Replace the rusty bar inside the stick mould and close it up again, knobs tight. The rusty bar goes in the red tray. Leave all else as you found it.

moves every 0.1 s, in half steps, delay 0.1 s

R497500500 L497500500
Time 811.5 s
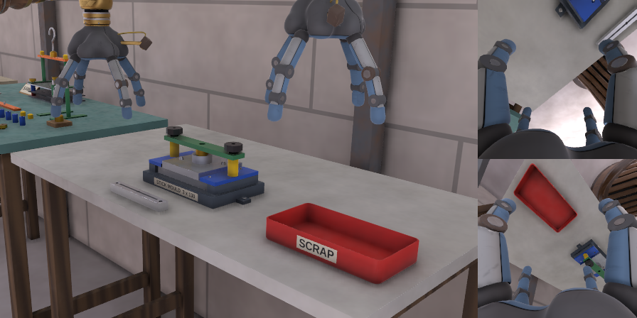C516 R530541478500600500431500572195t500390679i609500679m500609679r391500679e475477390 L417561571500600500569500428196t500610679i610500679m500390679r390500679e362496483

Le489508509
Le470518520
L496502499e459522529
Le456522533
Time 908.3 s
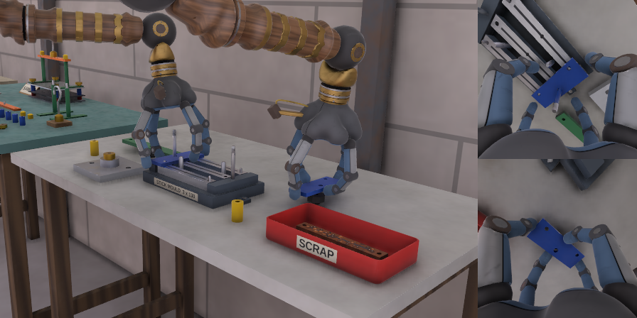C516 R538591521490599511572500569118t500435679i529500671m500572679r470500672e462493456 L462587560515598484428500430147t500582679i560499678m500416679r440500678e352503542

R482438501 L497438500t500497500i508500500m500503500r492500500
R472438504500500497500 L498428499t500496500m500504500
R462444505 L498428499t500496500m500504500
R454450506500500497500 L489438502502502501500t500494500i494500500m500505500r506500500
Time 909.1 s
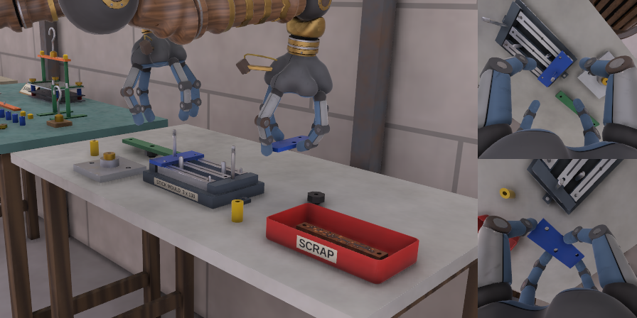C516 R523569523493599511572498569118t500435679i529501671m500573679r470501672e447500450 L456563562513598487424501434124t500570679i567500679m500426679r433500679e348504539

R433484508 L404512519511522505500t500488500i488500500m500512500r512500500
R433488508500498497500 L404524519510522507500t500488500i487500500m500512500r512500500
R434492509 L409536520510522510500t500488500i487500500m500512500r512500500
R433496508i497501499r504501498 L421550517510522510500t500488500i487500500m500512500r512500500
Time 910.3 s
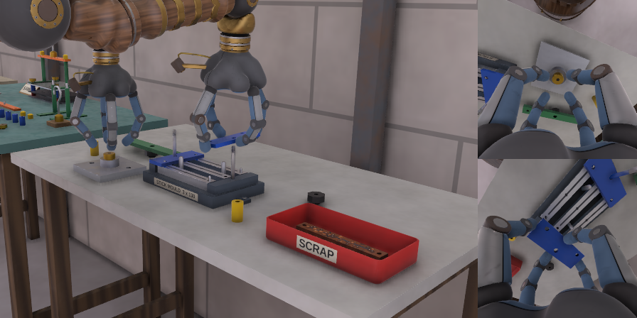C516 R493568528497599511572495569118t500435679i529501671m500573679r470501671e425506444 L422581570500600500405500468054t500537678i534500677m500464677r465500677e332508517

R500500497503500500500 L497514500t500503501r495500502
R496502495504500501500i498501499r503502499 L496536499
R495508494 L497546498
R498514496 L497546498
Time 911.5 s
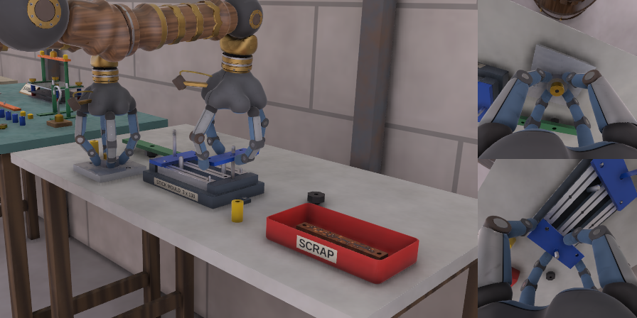C516 R493579527492599513572497569118t500435679i528502670m499573679r470502671e425506443 L421592569500600500405500468036t500528680i528500680m500472680r472500680e332508517

R501534498 Lt500479488i471500482m500530481r530500482
R498522499 L498500499502500501500t500480489i472500483m500529483r528500483
R498514499500500500500 Li472500484
R498514499i500500501
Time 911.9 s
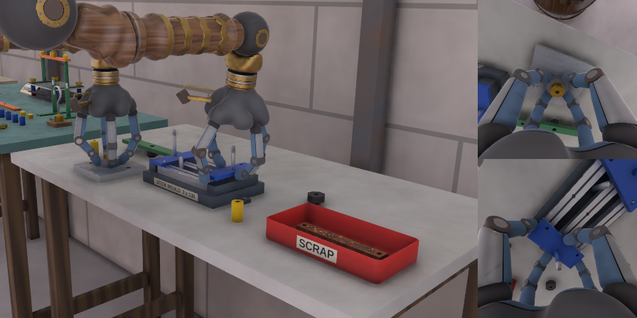C516 R493585527489599513572499569118t500435679i528502670m500573679r470502671e427506445 L421593570500600500405500468034t500527678i527500678m500473678r473500678e332508517

R498514499t500514498i500500501m500480498r502501499
Rt500499500i500500499m500499500r500500501
R498504499i501500500m500501500r499500500
Rt500499500i502500500m500501500r498500500
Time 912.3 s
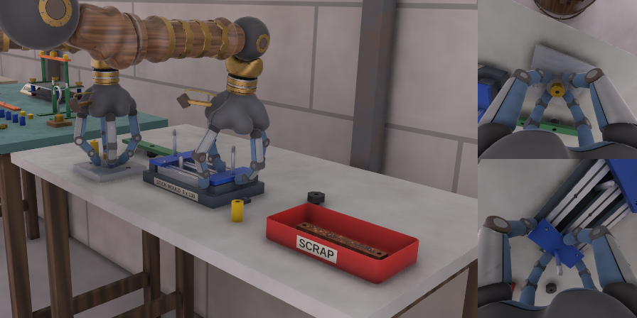C516 R493588527489599513572499569121t500434679i528502670m500574679r469502672e428506445 L421593569500600500405500468034t500527678i527500678m500473678r473500678e332508517

Rt500499500i503500501m500502500r498500500 L498494499
Rt500498500i504500501m500502500r497500500 L498484499
Rt500492500i521500506m500508500r483500504 L498468499
Rt500485500i537499508m500513500r468499506 L500452500
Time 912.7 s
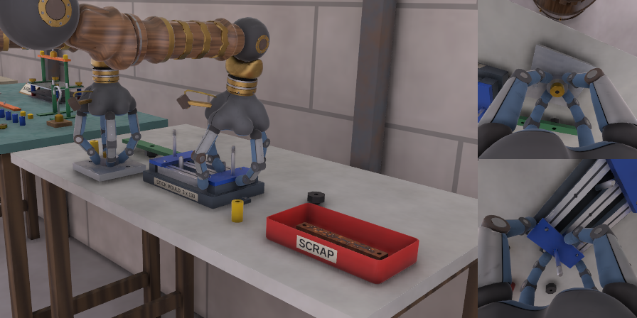C516 R493588527489599513572499569126t500431679i531502671m500576679r466502672e428506445 L421591569500600500405500468034t500527678i527500678m500473678r473500678e332508517

R498490499i541499506m500513499r462499505 L504440498
R498472499t500495500i529499503m500507500r472499503 L509420494
R498454499t500502500m500501500r484499501 L518414489
R498438499t500504500i506499500m500498500 L528418486
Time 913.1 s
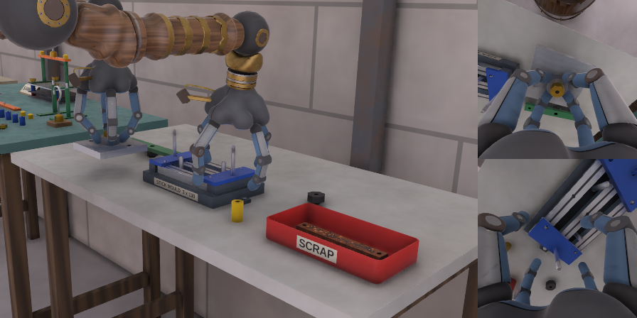C516 R493584527489599513572499569152t500418679i574501679m500589679r427501679e427506445 L423576569500600501405500468034t500527678i527500678m500473678r473500678e332508517

R498428499m500496500r497500500 L540428482
R498426499m500496500r498500500 L554438477
R500436493500498500500t500505500i494500500r506500500 L563454472
R501452481498496499500t500510500i488500500m500492500r512500500 L568470468
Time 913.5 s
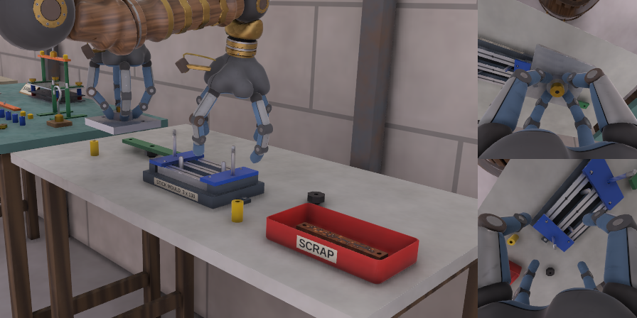C516 R493568527490599513572498569144t500422679i577500679m500586679r423500679e426506444 L433562564500600501405500468034t500527678i527500678m500473678r473500678e337507523

R504474464497492498500t500510500i488500500m500489500r512500500 L572482466498500499500e544490559
R506492448496488495500t500509500i488500500m500489500r512500500 L575490465
R506504438495484494500t500511500i488500500m500489500r512500500 L574496467
R505510435495484494500t500512500i488500500m500488500r512500500 L576496464
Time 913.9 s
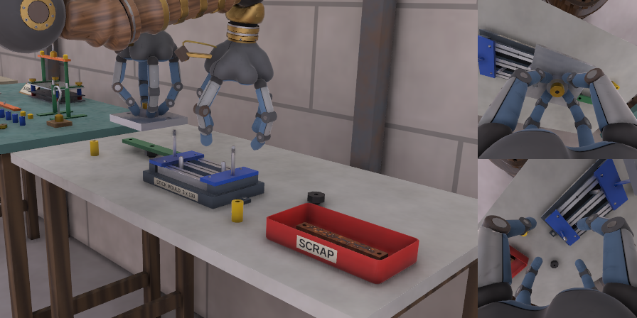C516 R494563518492599511567498574121t500434679i563500679m500574679r437500679e423507442 L449560557499600501405499468034t500527678i527500678m500473678r473500678e347505536

R507516436495486494500t500513500i488500500m500488500r512500500 L576496464
R508522439495486494500t500513500i488500500m500488500r512500500 L575494465
R506532445495484494500t500513500i488500500m500488500r512500500 L574502467
R506542450494486495500t500513500i488500500m500487500r512500500 L570512469
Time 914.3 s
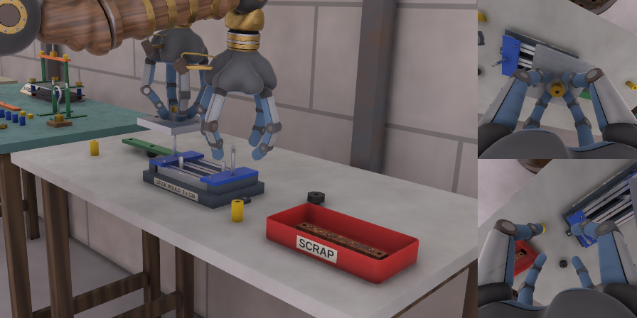C516 R496567504495600507557497582090t500451679i548500679m500560679r452500679e417508438 L466560549499600501405499468034t500527678i527500678m500473678r473500678e361500545

R504550461492486494500t500514500i488500500m500487500r512500500 L556532474
R501556471493484492500t500513500i488500500m500487500r513500500 L537554483
R497554483495486494500t500507500i494500500m500487500r506500500 L519558491
R497542490496492495500t500504499i494500499m500487499r505500499 L505546496
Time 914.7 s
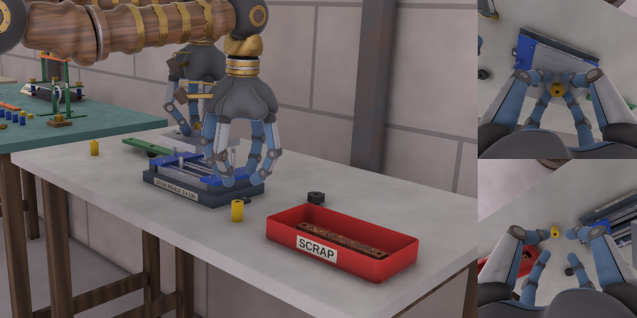C516 R497579496499600501547500588057t500468680i534500679m500545679r467500679e412508436 L477569544499600500405499468034t500527678i527500678m500473678r473500678e373495547

R498526496498496496500m500487499 L500528500
Rt500507497i492500497m500494497r509500497
R497502500t500501500i499500500m500499500r501500500
R497500500500500500500i499500500m500499500r500499500
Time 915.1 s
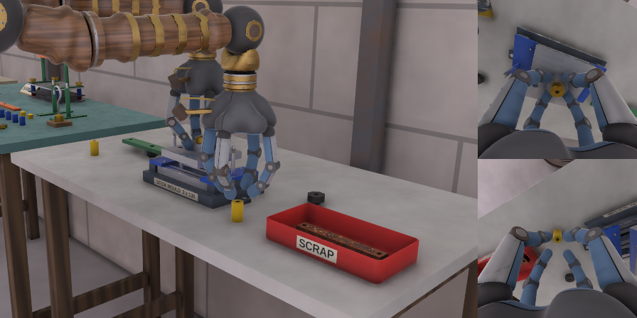C516 R497584495500600500544500590041t500471678i529500678m500532678r471500678e412508436 L478575544499600500405500468034t500527678i527500678m500473678r473500678e374494546

Rt500505498i492500497m500489497r508500497
Rt500499501i502500501m500497501r499500501 L500498500t500475485i466500478m500535477r534500478
L500502500500498500500t500474485i464500477m500537476r536500477
L498506499t500474484i464500476r536500476
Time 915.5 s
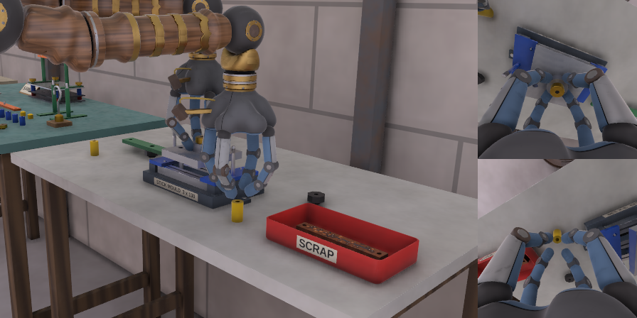C516 R497584495500600500544500590035t500473678i526500677m500527678r474500677e412508436 L478575544500600500405500468034t500527678i527500678m500473678r474500678e374494546

Rt500498500i502500501r497500501 L498508499
L498510499500500497500
L497512500
L497514500
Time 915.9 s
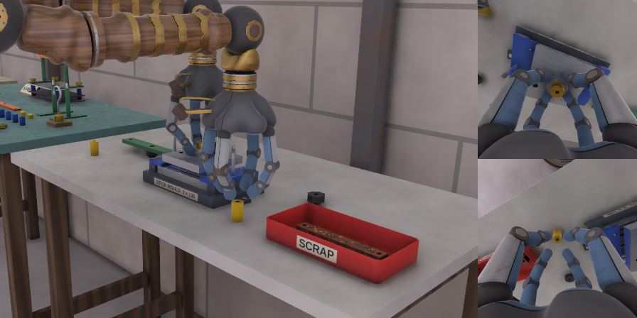C516 R497584495500600500544500590040t500470679i530500679m500529679r470500679e412508436 L478579544501600500406500467034t500527678i527500678m500473678r474500678e374494546

L498512499
L498512499t500486493i480500490m500520489r520500490
Lt500500501i499500500m500501500r501500500
L497500500t500501500i501500500m500499500r499500500
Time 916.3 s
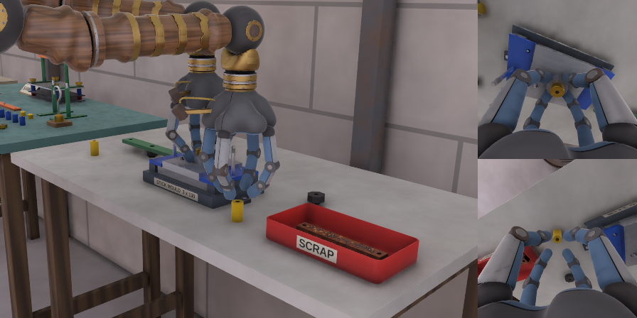C516 R497584495500600500544500590040t500470679i530500679m500529679r470500679e412508436 L478582544501600500406501467035t500527678i528500678m500473678r473500678e375494546

Lt500501500i501500500m500499500r499500500
Lt500502499i501500499m500499499r499500499
Lt500502499i502500499m500498499r498500499
L497496498t500509500i509500500m500490500r490500500
L497484498t500511500i510500500m500489500r488500500
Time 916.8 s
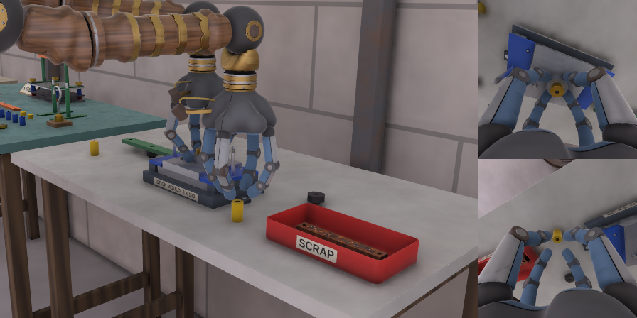C516 R497584495500600500544500590040t500470679i530500679m500529679r470500679e412508436 L478582544501600500406501467040t500530678i530500678m500470678r471500678e375494546

L497470500t500507501i507500501m500492501r491500501
L497458500
L488452506t500494500i496500500m500504500r507500500
L474448518t500495500i495500500m500505500r510500500e477508511
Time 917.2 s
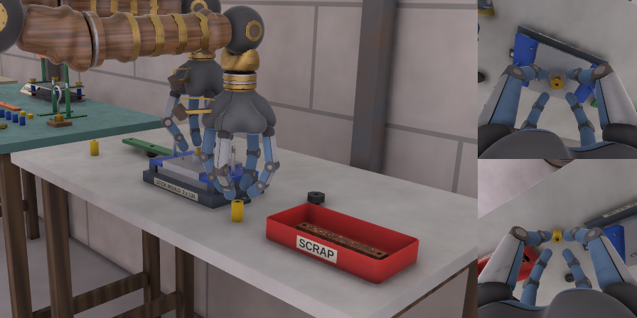C516 R497584495500600500544500590040t500470679i530500679m500529679r470500679e412508436 L478574544501600500406501467060t500539679i539500679m500460679r460500679e373495546

L453452537500498503500t500495500i495500500m500505500r505500500
L433464555t500496500i495500500m500505500r505500500
L419480564500498500500t500495500i495500500m500505500
L412490570500496500500t500497499i495500498m500505498r505500498
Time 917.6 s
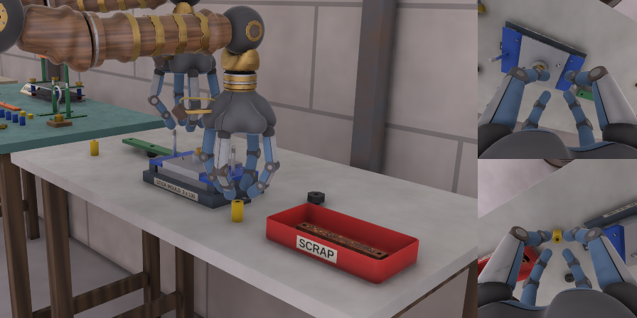C516 R497584495500600500544500590040t500470679i530500679m500529679r470500679e412508436 L466565554501600500406501466046t500532679i533500679m500467679r469500679e364498547

L411496568t500489495i483500492m500517492r517500492
L413500568t500498499i496500498m500504498r504500498
L412502570502498504500t500493497i490500496m500511496r510500496
L412504570502496504500t500490495i486500493m500515493r514500493
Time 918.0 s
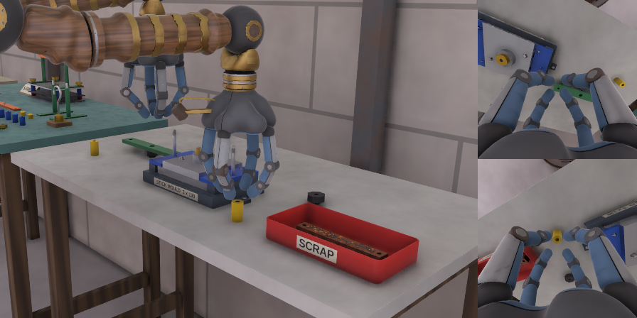C516 R497584495500600500544500590040t500470679i530500679m500529679r470500679e412508436 L448563569501600499406501465029t500525676i523500675m500477675r479500675e349504540

L412506570t500505503i507500504m500493504r491500504
L412508570502498501500
L412510570502498501500i514500507r485500507
L414516571502496501500
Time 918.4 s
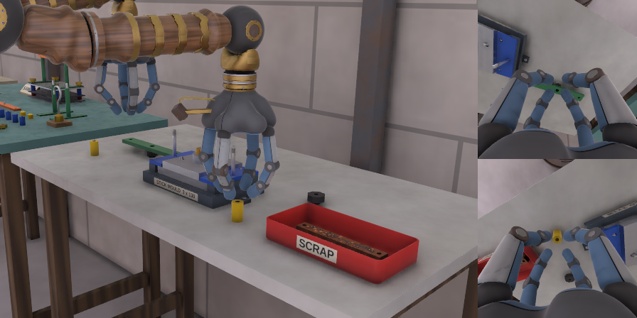C516 R497584495500600500544500590040t500470679i530500679m500529679r470500679e412508436 L429564585501600500407501463035t500528678i526500677m500474678r474500677e340506533

L415524569
L417534566500498503500
L426548557500498503500
L437562548502498501500
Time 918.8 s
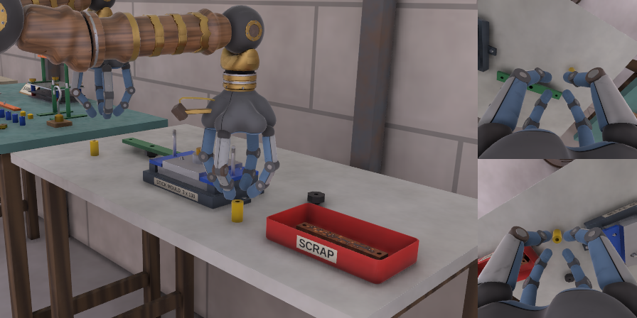C516 R497584495500600500544500590040t500470679i530500679m500529679r470500679e412508436 L411570600501600499408500461040t500530679i529500679m500471679r471500679e336507529

L456564533502498501500
L477554515502498501500
L492534504
L498514499
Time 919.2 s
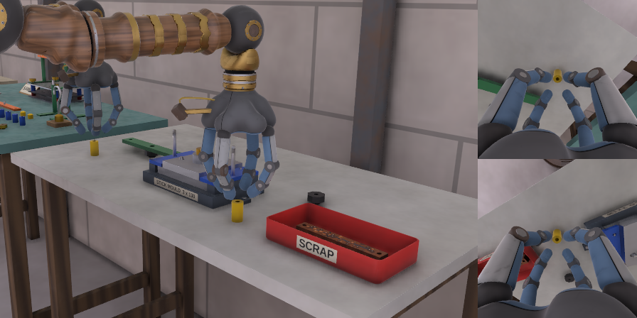C516 R497584495500600500544500590040t500470679i530500679m500529679r470500679e412508436 L403583606500600499408500460040t500530679i529500679m500471679r471500679e335507528

hold
hold
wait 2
L500502497
hold
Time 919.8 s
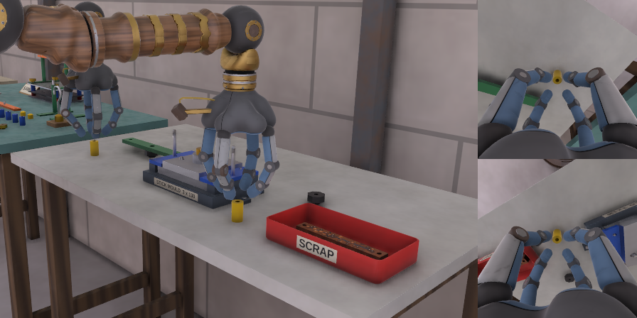C516 R497584495500600500544500590040t500470679i530500679m500529679r470500679e412508436 L403584606500600500408500460040t500530679i529500679m500471679r471500679e335507528

hold
hold
R500514497 L498522499
R500528497 L497544500
R500538497 L497550500
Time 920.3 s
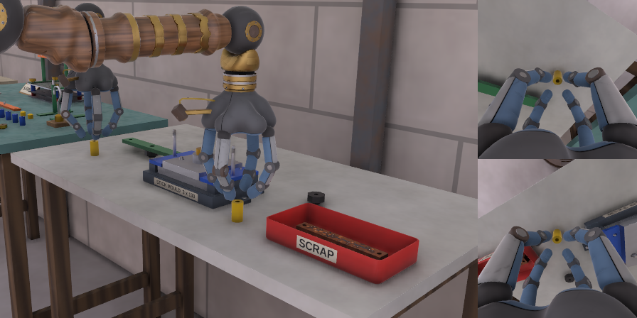C516 R497585495500600500544500590040t500470679i530500679m500529679r470500679e412508436 L403586606500600500408500460040t500530679i529500679m500471679r471500679e335507528

R498538499 L498542499503498500500t500497500i498500500m500502500r503500500
R498532499 L498524499t500491500i492500500m500508500r508500500
R497524498t500503500i497500500m500497500r503500500 L498508499t500488500i488500500m500512500r512500500
R497514498t500508500i491500500m500491500r509500500 L498502499t500489500i488500500m500512500r511500500
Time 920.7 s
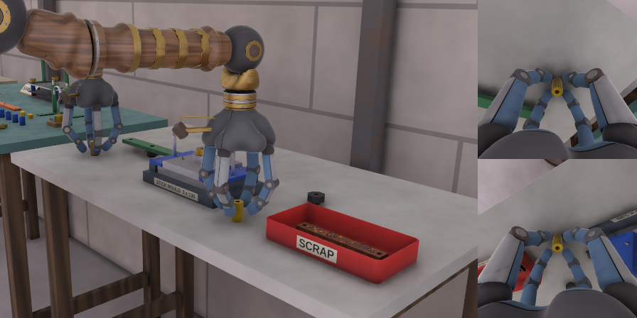C516 R497593495500600500544500590040t500470679i530500679m500529679r470500679e413508436 L403594606500600500409500459034t500526679i527500679m500473679r473500679e335507529

R498508499t500512500i488500500m500487500r512500500 Lt500494497i492500496m500508496r509500496
Rm500491499 Lt500489493i484500490m500516490r517500490
Rt500506498i491500496m500491496r509500496 Lt500483489i476500484m500524484r523500484
Rt500511494i482500490m500482490r518500490 Li477500486m500523486r522500486
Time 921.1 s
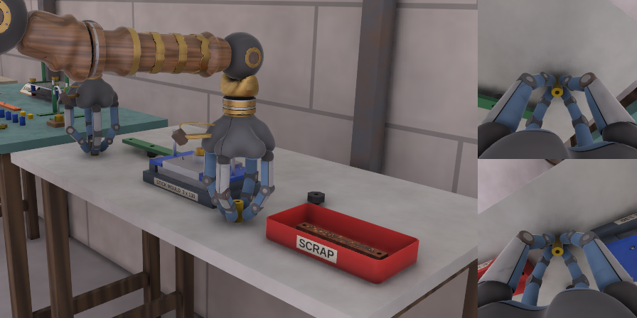C516 R497595495500600500544500590019t500481679i520500679m500519680r480500679e413508436 L403595606500600501409500459016t500517678i518500678m500482678r483500678e335507529

Rt500517489i474500483m500474483r526500483 Lt500487493i481500489m500519489r519500489
Rt500518489i474500483m500473483r526500483 L498492499t500488493i482500490m500518490r517500490
R498498499 L498480499
R498490499 L501464498
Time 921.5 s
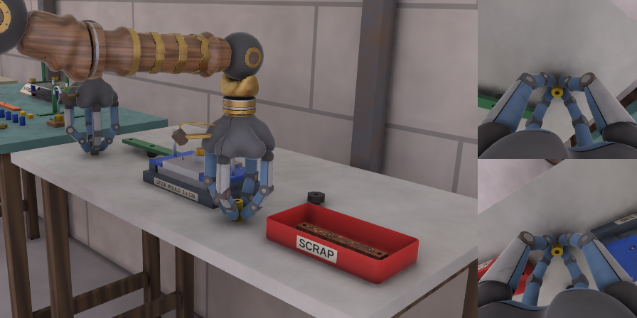C516 R497595495500600500544500590014t500483678i517500678m499517678r483500678e413508436 L403594606500600501409500459015t500517678i517500678m500483677r483500677e335507529

R498478499 L504448495
R498464499 L514428488498500499500t500486492i479500488m501521488r520500488
R499448502502498501500 L525414479t500484490i476500485m501523485r523500486
R497426510503498500500 L542414466500500497500t500482489i474500483m500526483r525500484
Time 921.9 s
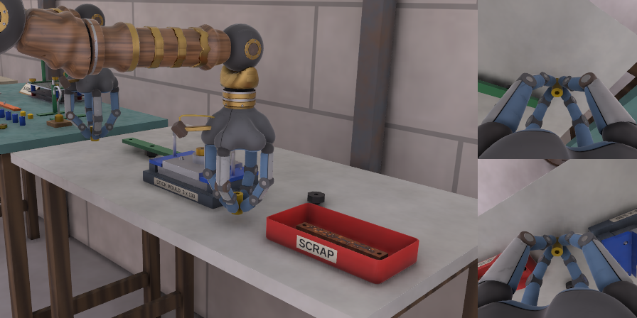C516 R497590495500600500544500590014t500483678i517500678m499517678r483500678e412508436 L404582605501600500409501459015t500517678i517500678m500483678r483500677e335507527

R497410520503500500500 L555426456
R496408536 L566440447
R494414555502500501500 L575454441498502499500
R493432574503500502500 L579468439
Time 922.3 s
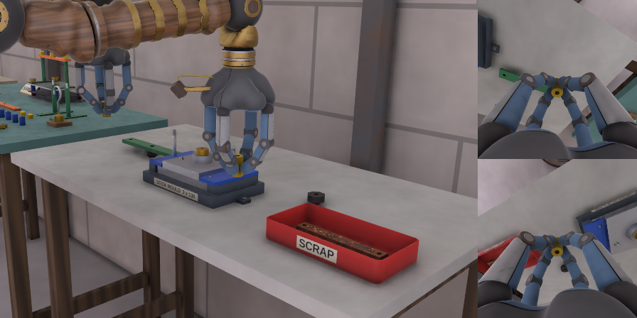C516 R497571500501600502544498590014t500483678i517500678m499517678r483500678e413508437 L416566596502600501409502459014t500516678i517500678m500483677r483500677e336507528

R491450587 L580478437500500497500
R491472587503500500500 L583486434
R491492577 L583490434498500496500e526492536
R494512550504500501500 L580494434
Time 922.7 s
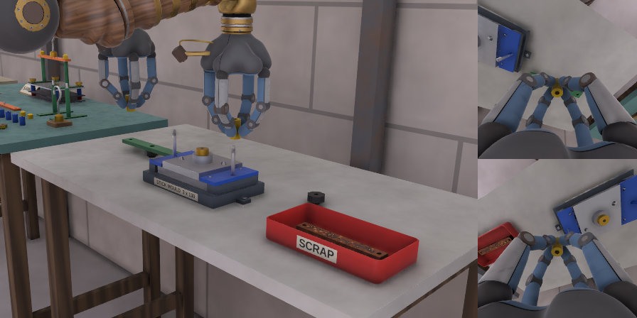C516 R495560518501600504544496590014t500483678i517500678m499517678r483500678e423507443 L434560582503600501409503459014t500516678i517500678m500483677r483500677e341506533

R497522525 L579500436
R499516509 L579504436498502496500
L572508441
L551514458
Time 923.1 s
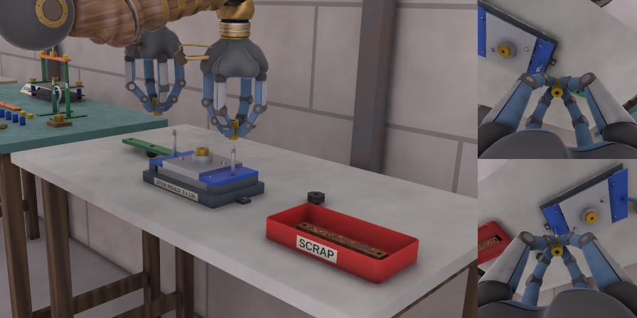C516 R495563526500600505544495590014t500483678i517500678m499517678r483500678e426506445 L452560567504600500409503460014t500516678i517500678m500483677r483500677e350504542

L529518477
L511512491501500496500
hold
hold
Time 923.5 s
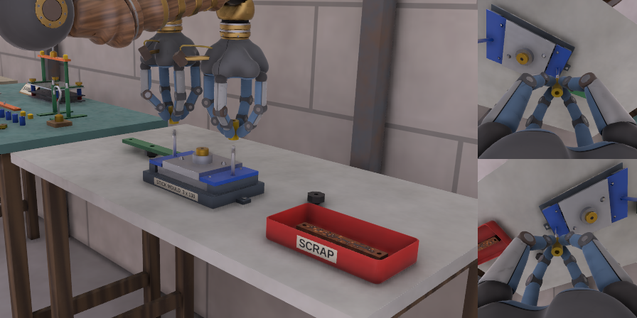C516 R495563526500600505544495590014t500483678i517500678m499517678r483500678e426506445 L461563561505600500409504460014t500516678i517500677m500483677r483500677e355502544

L497500500498500499500
Li474501483m501525484
hold
R498502499 L498502499
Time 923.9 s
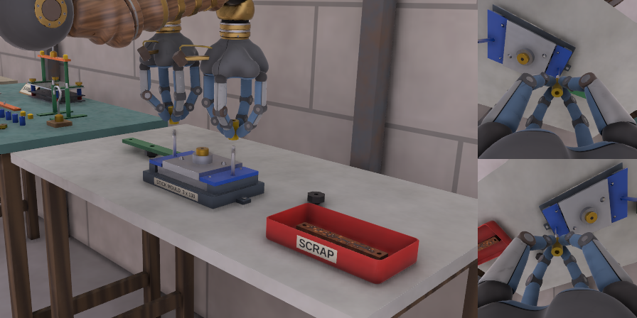C516 R495563526500600505544495590014t500483678i517500678m499517678r483500678e426506445 L460563561505600500409505460014t500516678i517500678m500483677r483500677e354502544

R498510499 L498510499
R498518499 L498518499
R498522499t500518489i475499484m501475484r525501484 L500520500
R498522499 L497520500
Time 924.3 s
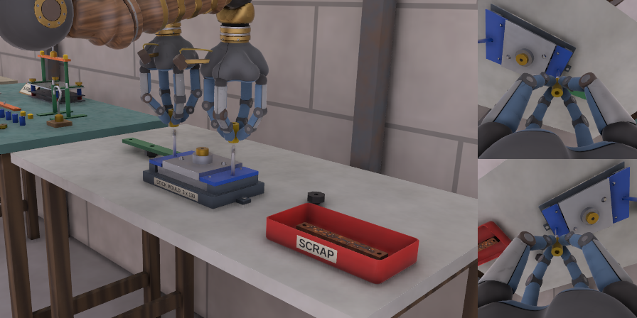C516 R495565526500600505544495590014t500483678i517500678m499517678r483500678e425506445 L460565561505600500409505460014t500516678i517500678m500483677r484500677e354502543

R498518499 L496518499
R498514496 L496514499
R498514496 L496514499
R498518499 L497518500502498501500
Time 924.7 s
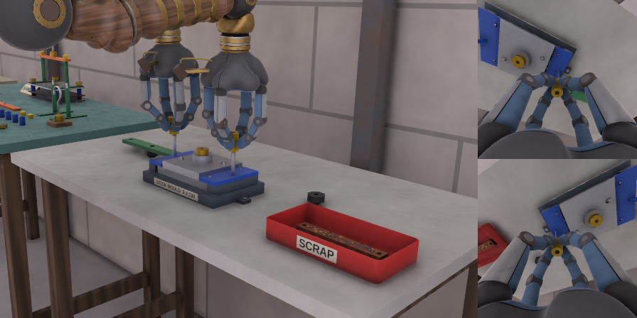C516 R495569526500600505544495590014t500483678i517500678m500517678r483500678e425506445 L460569561506600500409505460014t500516678i517500678m500483677r484500677e354502543

R498528499497502500500 L498528499
R499536502494502501500 L501538498501500506500
R499540502493500500500 L501542498500500507500
R499540502494500498500 L501540498500500507500
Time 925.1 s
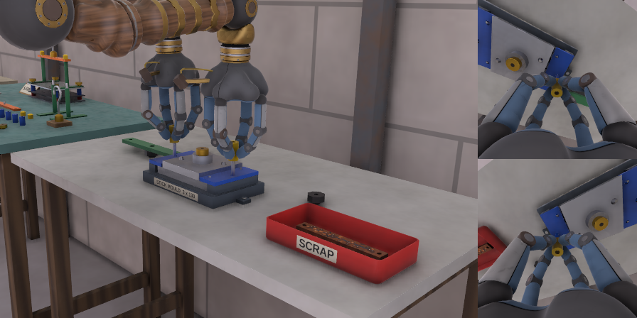C516 R495575526500600503544497590014t500483677i517500678m500517678r483500678e426506446 L461575561503600500409503459014t500516677i517500678m500483677r484500677e356502544

R499530502 L500530500
R497518500498500499500t500513492i481499488m500480488r519500488 L498518499t500486492i480500488m500520488r519501489
R498510499t500505498i493500497m500493497r507500497 L500510497t500495498i493500497m500507497r507500497
Rt500499500i501500500m500501500r499500500 Lt500501500i501500500m500499500r499500500
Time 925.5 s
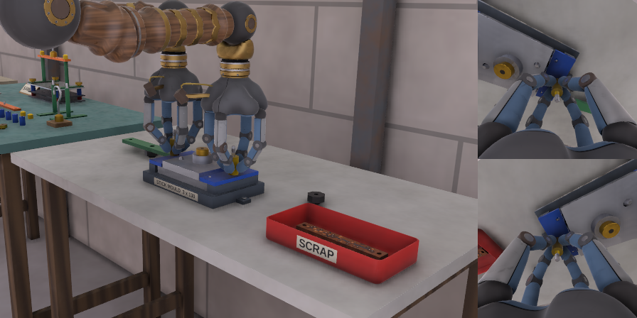C516 R495582526500600500544500590014t500483678i517500678m500517678r483500678e428506447 L461582561500600500409500459014t500516678i517500678m500483677r484500677e359501545

R498502499t500499500i501500500m500501500r499500500 L498502499t500501500i501500500m500499500
Rt500498499i501500499m500501499r499500499 Lt500502499i502500499m500499499r499500499
Rt500498499i502500499m500502499r498500499 Lt500502499i502500499m500498499r498500499
R497500500t500494500i506500500m500506500r494500500 L498500499t500506500i506500500m500494500r494500500
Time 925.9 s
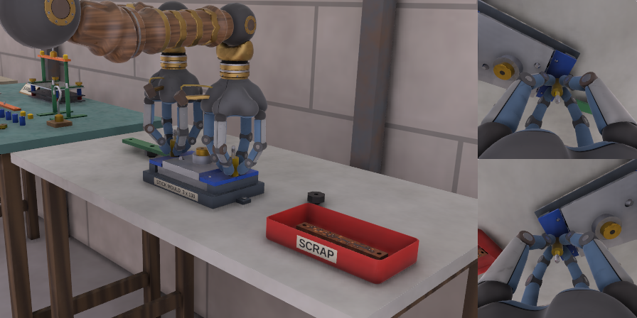C516 R495583526501600500544500590019t500481678i519500678m500519678r481500678e428506447 L461582561500600500409500459019t500519678i519500678m500481678r481500678e359501545

R498488499t500491501i511500501m500511501r489500501 L497488498t500510501i509500501m500490501r489500501
R498472499t500492501i509500501m500509501r491500501 L497472498r491500501
R498456499 L498458499i505500501m500495501
R498448499e510500497 L500450500r498500501
